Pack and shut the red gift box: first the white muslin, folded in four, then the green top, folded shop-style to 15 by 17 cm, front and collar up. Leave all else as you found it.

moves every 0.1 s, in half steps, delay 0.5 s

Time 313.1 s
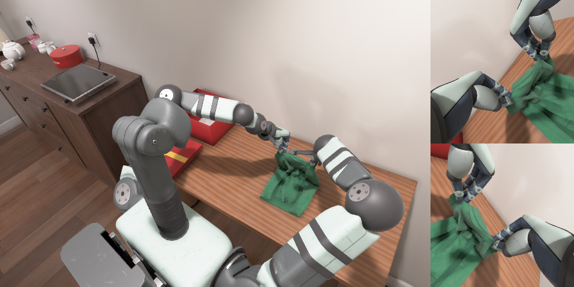C543 R564685412490599509541496591000t514528604i518541605m503539605r489538602e558614318 L542684427511599493424504436000t513470605i518459605m504461606r489462602e453616422

hold
hold
hold
hold
hold
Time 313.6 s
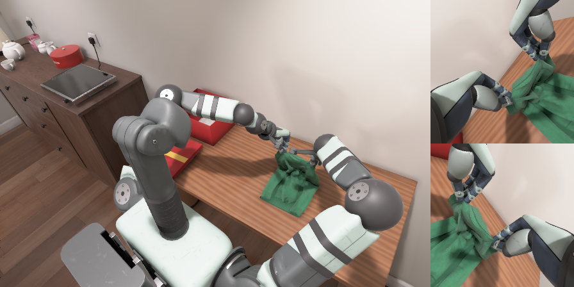C543 R565685412490599508541497591000t514528604i518541605m503539605r489538602e558614318 L543684428511599493424504436000t513470605i518459605m504461606r489462602e454616422

hold
R493500493 L495500491
R488502483502500498500 L490502483
R483502478 L485504476502498498500
R481504474502500500500 L483504474
R480508472502500500500 L480506472
R480510470502500498500 L480510470502500498500
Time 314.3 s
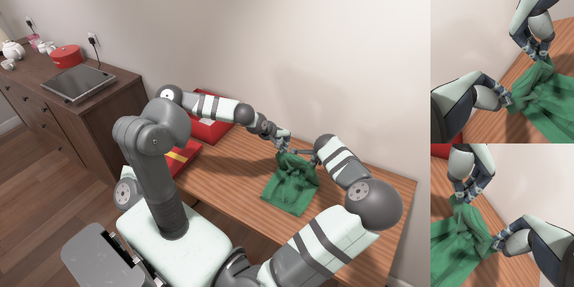C543 R565685412490599508541497591000t514528604i518541605m503539605r489539602e558614318 L543684428511599493424504436000t513470605i518459605m504461606r489462602e454616422

R478512469502500498500 L478514469
R476516469504500499500 L478516469502500498500
R476520469 L476520469
R476522469502500498500 L476524469502500498500e506506501
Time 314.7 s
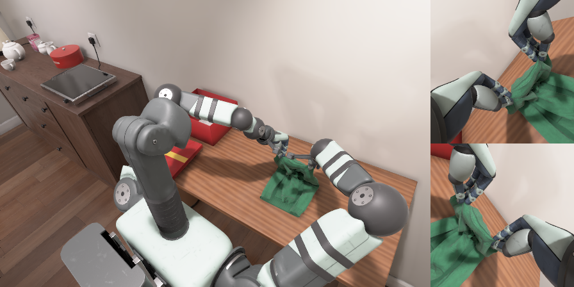C543 R562686408491599509541495591000t514528604i518541605m503539605r489538602e558613315 L540686423512599494424505435000t513470605i518459605m504461606r489462602e453615422

R476526471502500498500 L476526471504498498500e510508501
R476530473504500499500 L476530471
R481532476504502499500 L481532474502500498500
R483532478502502498500 L483532478502500498500
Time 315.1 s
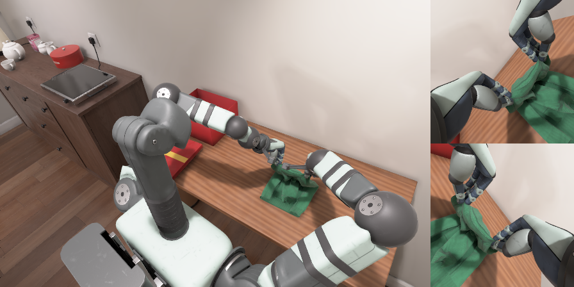C543 R557689401492599512541493591000t514528604i518541605m503539605r489538602e559613310 L536688417513599495424507435000t513470605i518459605m504461606r489462602e452613421

R484532482502500498500 L484532482502500498500
R486530484 L486532484502500498500
R488528487504500499500 L488530485502500498500i497517491
R491528489e517522504 L491526489502500498500
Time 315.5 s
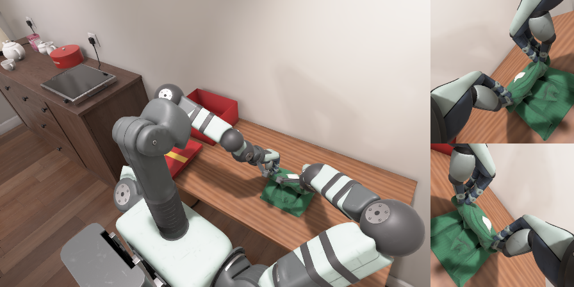C543 R553695395493599514541490591000t514528604i518541605m503539605r489538602e561614307 L531694410515599497425509434000t513470605i518459605m504461606r489462602e454614421

R493524491502500498500e513520506 L493522491502500498500
R493518493 L493520493502500498500
R495510495
L496502499
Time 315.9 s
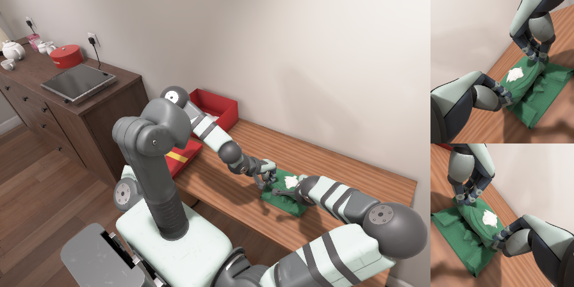C543 R550702391494599516541488590000t514528604i518541605m503539605r489538602e563616307 L528702406517599498425511435000t513470605i518459605m504461606r489462602e458616420

hold
hold
hold
hold
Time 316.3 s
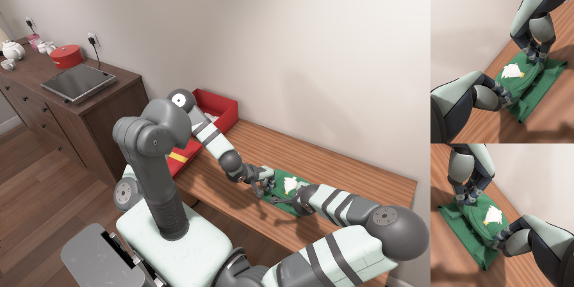C543 R548707389495598517541486590000t514529604i518541605m503539605r489538602e565620308 L527707404518598500425513435000t513470605i518459605m504461606r489462602e462618419

R498498502 L500498500
hold
L498498500
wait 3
R498504498 L498504498
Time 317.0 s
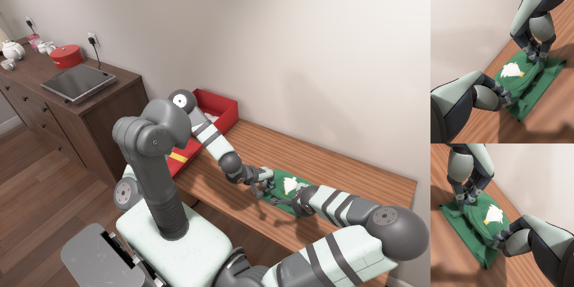C543 R548708389495598517541486590000t514529604i518541605m503539605r489538602e565620308 L527708404518598500425514435000t513470605i518459605m504461606r489462602e463619419

R498508498502500500500 L496510499
R498512496 L496514499
R498514496 L494516497
R498512496500502500500 L494514497
R496510499 L496510499
R496506499 L496506499
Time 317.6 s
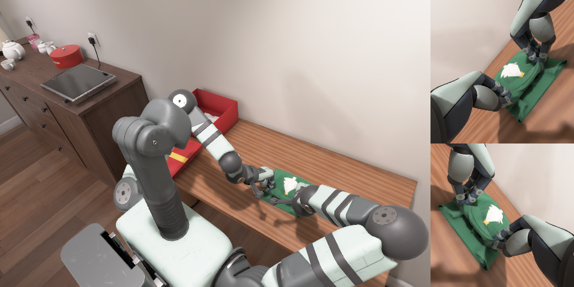C543 R548708389495598517541486590000t514528604i518541605m503539605r489538602e565621309 L527708404518598500425514435000t513470605i518459605m504461606r489462602e463619419

hold
hold
hold
Rt503531485 Li498517492m501509494
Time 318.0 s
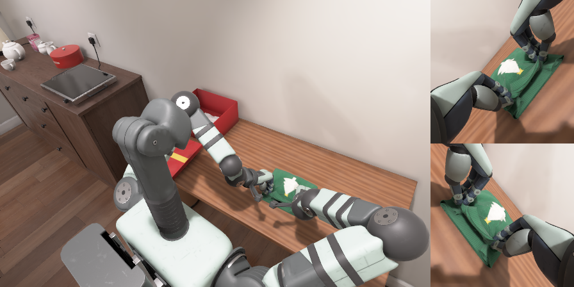C543 R548711389495598518542486590000t514528604i518541605m503539605r489538602e567623309 L526711404518598500426514435000t513470605i518459605m504461606r489462602e464621419

Rt502522491i499491495m501498497r499506501 Lt502478490i499508496m500502497r499494501
Rt500504498i500507500m501511500r499511501 Lt500497498i500492501m500489499r499487501
Rt499492500i500516501m500516501r500518501 Lt500510499i500483500m500483500r499481500
Rt498489500i499517500m501518500r500513500 Lt500511499i500482500m501484500r501485499
Rt498487501i499515500m501513500r501507499 Lt500512500i499485499m500487500
Rt499493500i499506499m500506499r501505499 Lt500505500i500493499m500494500r501496500
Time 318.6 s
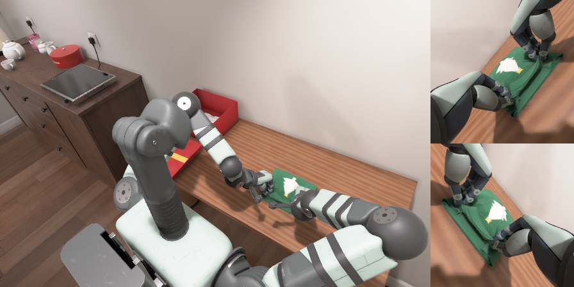C543 R548712389495598518542486590000t514528604i518541605m503539605r489538602e567623310 L526712404518598500425514435000t513470605i518459605m503461606r489462602e465621419

Rt500499500i500501500m500501500 Li500498500
hold
hold
hold
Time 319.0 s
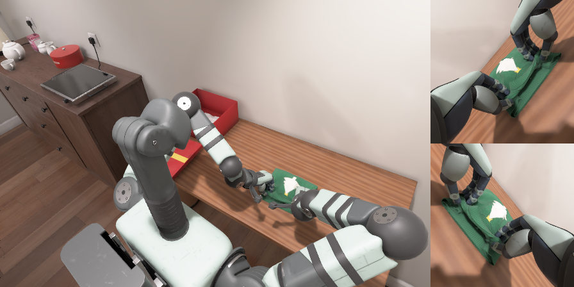C543 R548712389495598518542486590017t513524604i518554606m503554606r489554603e567623310 L526712404518598500425514435015t513475604i518447606m503447605r488445602e465621419

hold
hold
hold
hold
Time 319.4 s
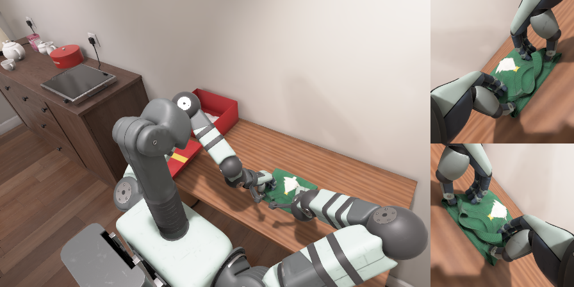C543 R548712389495598518542486590028t512519604i518560605m503559605r490559602e567623310 L526712404518598500425514435027t513480604i518441605m503441605r489441602e465621419

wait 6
R498498498t500497500i500503500m500503500r500504500 L498498498t500503500i500497500m500496500r500496500
R498496498t500493500i500507500m500507500r500507500 L498498496502500498500t500507500i500493500m500493500r500492500
R498496498500500498500t500490500i500510500m500510500r500510500 L498496496t500510500i500490500m500490500r500490500
R496496497t500489500i500511500m500511500r500511500 L496494497502500500500t500512500i500489500m500489500r500489500
R496494497t500492500 L496494497
R496494497502498498500 L495496495502500500500t500505500
L495496495
R498496498500500498500 L495494495502500500500
R498494498
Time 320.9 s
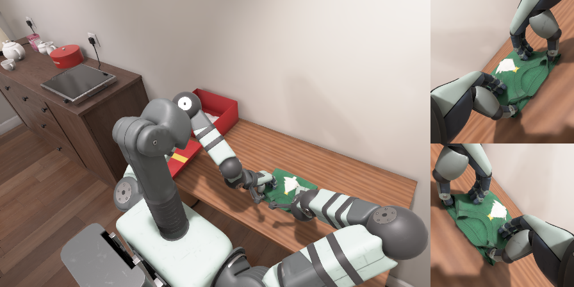C543 R548711388495598518542485590042t512512604i518567606m503567605r490567602e567623310 L526712403519598500426515435042t513488604i518433606m503433605r489433603e465621418

R496494499 L496498497
L498498498
hold
hold
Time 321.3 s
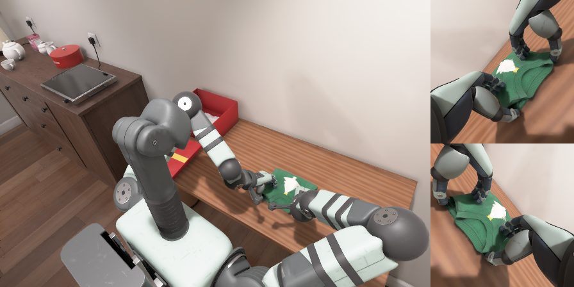C543 R548711388496598519541484590054t512506604i518573606m503572605r490573602e566622309 L525711402519598502426515435054t512494604i518427605m503427605r489427603e466620417

hold
R498504498 L498502498
R498508498 L498506500
R498510498 L498510500502500500500
R498510500 L498510500
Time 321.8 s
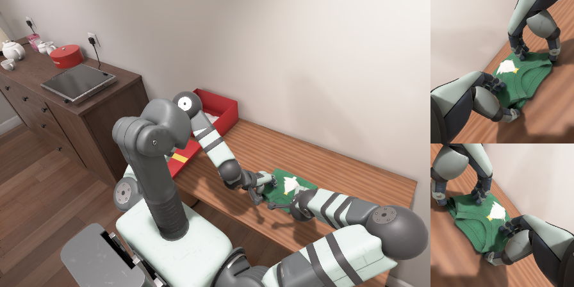C543 R548710388497598519541485590054t512506604i518573606m503572605r490573602e566621309 L525710402519598502426516435055t512494604i518427605m503427605r489427603e466619416

R498508500 L498508500
R498508498 L498508500
hold
hold
hold
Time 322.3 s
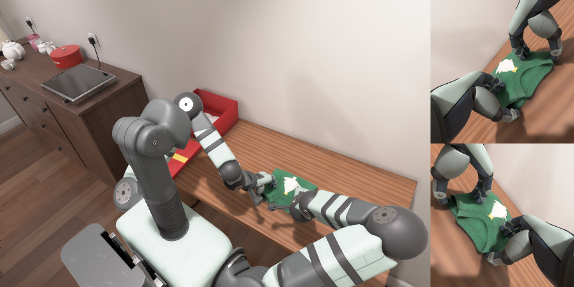C543 R547712388496598518541485590054t512506604i518573606m503572605r490573602e566623310 L525712402519598502426516435055t512494604i518427605m503427605r489427602e467620416

hold
R498500500 L498500498
L498502498
R498502500
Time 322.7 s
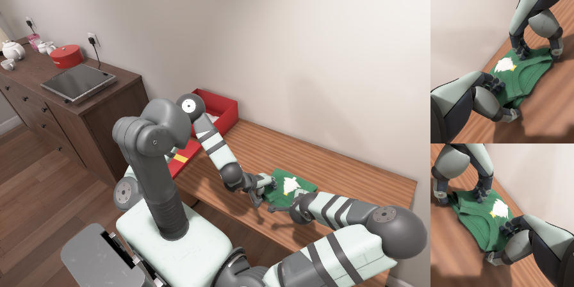C543 R548714387497598518541485590054t512506604i518573606m503573605r490573602e567624310 L525714402519598503426516435055t512494604i518427605m503427605r489427602e468621416

R496502501 L498502500
R496502501 L498504500
R498504500
L498502498
R498502500 L500502498
L500504500
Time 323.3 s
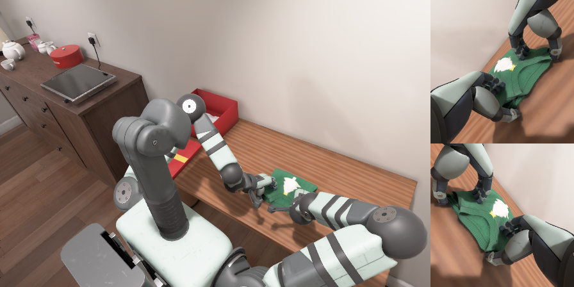C543 R548714388497598519541484590054t512506604i518573606m503573605r490573602e567624310 L525714402519598503426516435055t512494604i518427605m503427605r489427602e469621416

hold
Rm500501500
R498504500
hold
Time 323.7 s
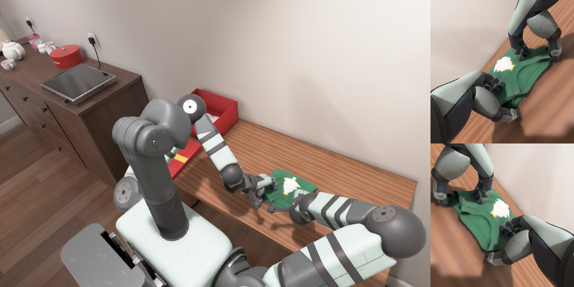C543 R547714388497598519541484590054t513506604i518573606m503573605r490573602e567624311 L525715402519598503426516435055t512494604i518427605m503427605r489427602e469622416

Lt501499501
R498502500r500501501
Rt501499501
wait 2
Rt501501500i500499500m500498500 Li500501500m500502500r500501500
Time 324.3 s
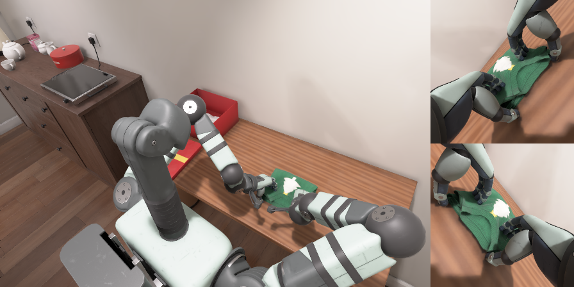C543 R547714388497598518541485590055t512506604i518573606m503573605r490573602e567624311 L526715402519598503425516435055t512495604i518427605m503427605r489427602e469622416

Rt501502500i500496500m500495500r500496499 L498504500498500500500t500497500i500505500m500505500r500505500
R498504498498500500500
Rt500503500i500496500m500495500r500496500 L498504500498500500500i500505500m500505500r500505500
R498504500498500500500t500503500i500495500m500495500r500495500 L498502500498500502500i500505500m500505500r500505500
Ri500495500m500495500r500495500 Lt500497500i500505500m500505500r500505500
R500502500i500495500m500495500r500495500 Lt500497500i500505500m500505500r500505500
Rt500504500i500495500m500495500r500495500 L498502500t500497500i500506500m500505500r500506500
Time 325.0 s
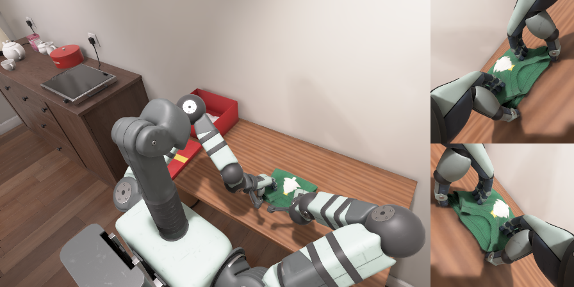C543 R547714388497598518541485590054t512506605i518572606m503572605r490573603e567624311 L526715402518598502425515435053t512494605i518428605m503428605r489428603e469622416

R498502498t500504500i500494500m500495500r500495500 Lt500496500i500506500m500505500r500506500
R496504499t500504500i500494500m500495500r500495500 L498504498t500496500i500506500m500505500r500506500
Rt500505500i500494500m500495500r500495500 Lt500495500i500506500m500505500r500506499
Ri500494500m500495500r500495500 Lt500495500i500506500m500505500r500506499
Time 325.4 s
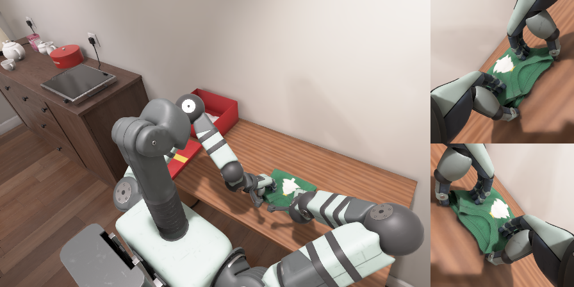C543 R547714388496598517541486590047t512507605i518566606m503567605r490567602e567624312 L526715402517599501425513435046t512492605i518434606m503434605r489434603e468622417

Rt500505500i500493500m500495500r500495500 Lt500495500i500507500m500505500r500506500
Rt500506500i500493500m500495500r500495500 Lt500494499i500507499m500505500r500505500
Rt500506500i500493500m500495500r500495500 Lt500494499i499508499m500505500r500505500
R498506496t500506500i500492499m500495500r500495500 Lt500494499i499507499m500505500r500506500
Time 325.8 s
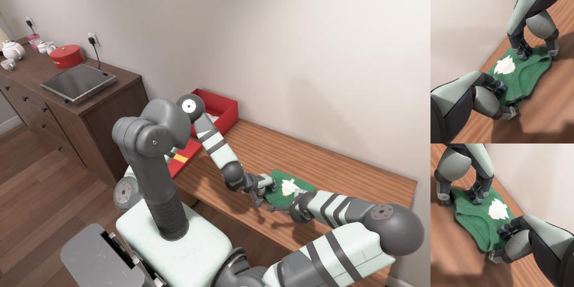C543 R548715388497598517541486590039t512510605i518561606m504563605r490562602e567624312 L526715402517598501425514435037t512489605i518440606m503438605r489440603e468622417

Rt500506500i500491499m500495500r500495500 Lt500495500i500506500m500505500r500506500
Rt500507499i500491499m500495500r500495500 Li500506500m500504500r500506500
R498504496t500507499i500492499m500495500r500494500 Lt500496500i500506499m500504500r500506499
Rt500507499i499492498m500495500r500494500 Lt500495500i500507499m500504500r500506499
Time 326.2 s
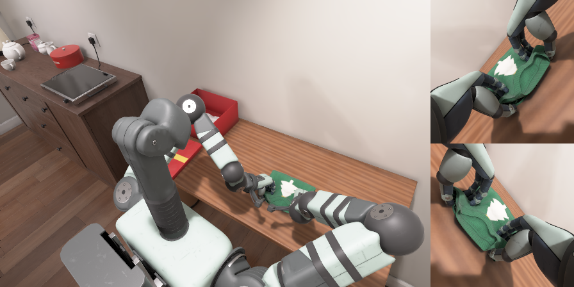C543 R547714388497598518541485590029t512515605i518554606m504558605r490556602e567624312 L526715402518598501425514435027t513484605i518446606m504443605r489446602e468622417

Rt500506500i499492498m500494500r500494500 Lt500494500i500507498m500504500r500506499
Rt500506500i499497499m500499500r500494500 Lt500494500i500507498m500504500r500506500
Rt501513497i499490497m500496498r500495499 L496504499t500493500m500505500r501506500
Rt502526490i498483492m500491496r500495499 Lt500497499i499501500
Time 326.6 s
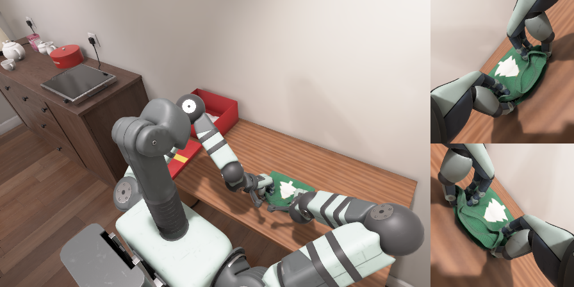C543 R547714388497598518541485590018t513521605i518548606m504554605r490551602e567624312 L526715402518598501425514435016t513479604i518452606m504448605r489452603e468622417

Rt504534484i497478489m500488495r500496499 Lm500505500
L496506499t500494499m500501500r500501499
R498506496 Lt501482495i499508497m500503498r500501499
Lt502471490i499514494m500506497
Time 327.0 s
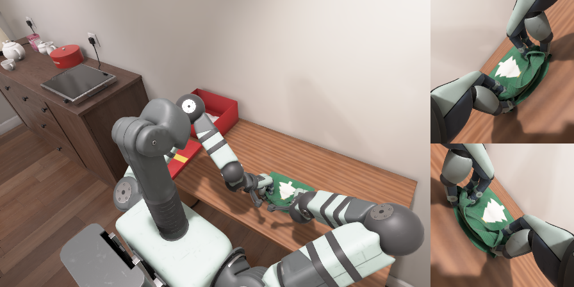C543 R547714388497598518541485590013t513523605i518545606m504551606r490544603e567624312 L526715402518598501425514435011t513477605i518457606m504451605r489457603e468622417

Rt503531485m501491497r500498500 Lt504466484i498519490m500509495
hold
Lm501508496r500502499
Rt503532485i496477488 Lt504469485
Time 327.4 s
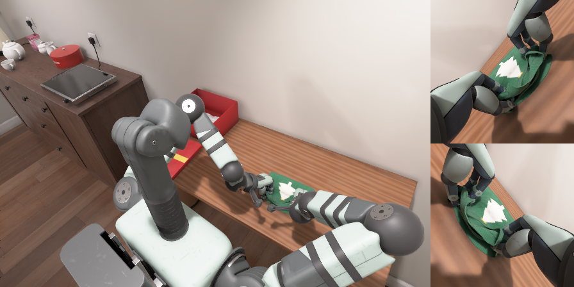C543 R547714388497598518541485590006t513527604i519544606m503547604r489540602e567624312 L526714402518598501425514435009t513477605i518457606m504454606r489460603e468622417

hold
hold
Rm499491496 Li498521490
R498504496496500501500 L498504500498500500500
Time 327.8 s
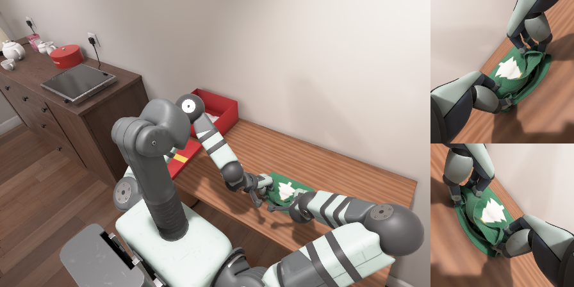C543 R547714388497598518541485590006t513527604i519544606m504547605r489539603e567624312 L526715402517598501425514435003t513471604i517456606m503455604r489460603e468622417

R498502496 L498500500
R500500498496500502500 L496498502498500502500
R500494498496500502500 L498494502498500502500m500509496
R500490498496500501500 L498490502498500502500
R500484500496500501500 L499484504498500502500t503469485
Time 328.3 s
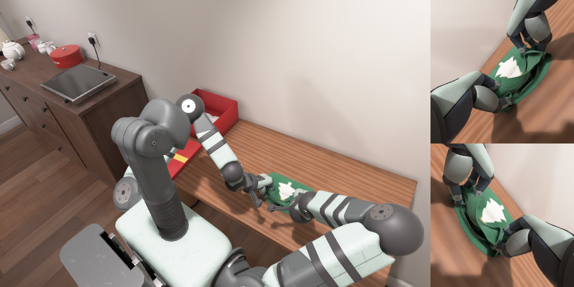C543 R547714388497598518541485590006t514527605i519544606m504547605r489538602e567624312 L526715402517598501425514435003t514470604i518456606m504455605r489461602e468622417

R502480504496500502500 L501478506496500502500
R505474507496500502500 L503474508497500504500
R507470509494500501500 L505472509497500504500t503469484i498522489
R507470511494500501500 L505470511496500502500
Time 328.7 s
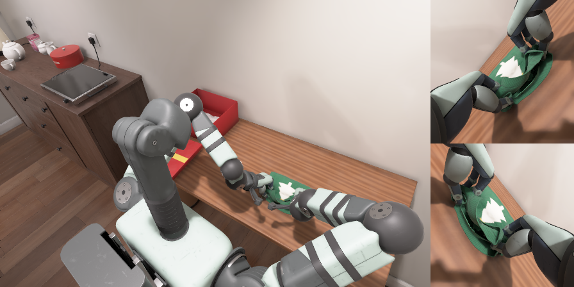C543 R548713388495599515541488590005t513527605i519544606m503546605r489538602e566623312 L526714403516599500425512435002t513470604i517456606m504455605r489461602e467621418

R506470513496500502500 L505468511496500502500
R505472511 L505472511
R507476509498500500500 L505476509498502502500
R505482505 L505484505
